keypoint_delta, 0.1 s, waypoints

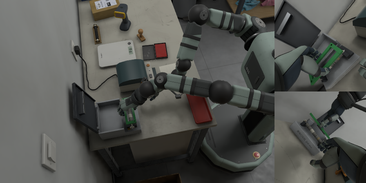R -38 1100 593, -44 89 -14, -85 -46 -26, 44, tips 13 11 104, 18 68 105, 3 67 105, -10 68 102. L -120 1040 511, 1 100 0, 99 -1 13, 43, tips 13 -13 104, 17 -68 105, 3 -68 105, -11 -67 102. Base. Camera 1153, -7 86 50, 100 8 0

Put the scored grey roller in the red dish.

R467457470518502507520516512t500500500i500500500m500500500r500500500 L517465452484502496513500500t501477495i499513498m501507499r500503500 B500500500
